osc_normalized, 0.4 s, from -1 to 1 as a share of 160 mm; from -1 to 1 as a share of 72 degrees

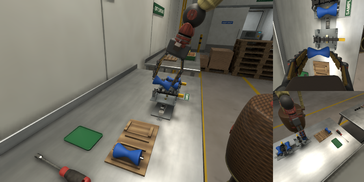R 510 178 189, 27 12 -96, -86 -41 -29, 86. Base. Camera 156 702 411, 65 -62 -44, -68 -74 3

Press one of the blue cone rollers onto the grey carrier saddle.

[0.126, -0.432, -0.046, -0.072, 0.165, -0.008, -0.16, 0.000, 0.000, 0.000]
